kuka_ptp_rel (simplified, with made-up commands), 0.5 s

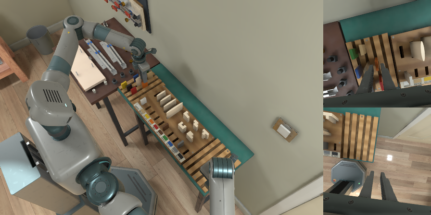R joints 94 82 -81 130 -81 99 -131, 407 -432 168, 0 0 -100, -1 -100 0, 21. L joints 97 53 -105 112 -90 80 -127, 555 298 62, 0 0 -100, -9 -100 0, 23. Torso joints 721. Base. Camera 144 -550 1200, 28 46 -84, 80 -60 -6

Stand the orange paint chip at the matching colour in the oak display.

L: PTP_REL {A1 -2.77, A2 -0.12, A3 -0.75, A4 -0.42, A5 -2.59, A6 -2.15, A7 0.18}
